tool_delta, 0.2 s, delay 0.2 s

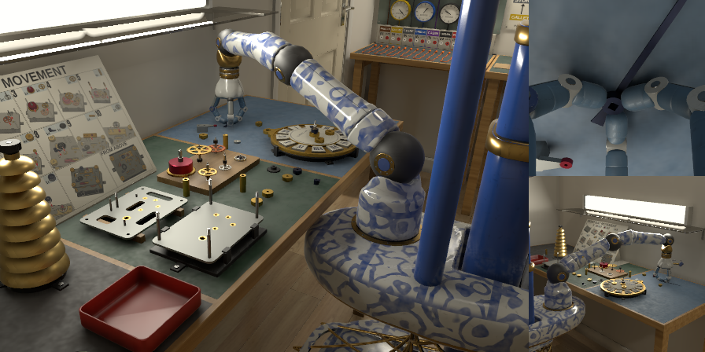R -99 488 1457, 0 100 1, 92 1 -39, 14, tips 0 -18 133, 11 6 134, -12 7 134. Base. Camera 1269, 1 41 91, 100 -2 0

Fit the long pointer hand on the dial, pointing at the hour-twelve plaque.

R499503499500500497486t500507497i494496494m507496495 B500500500
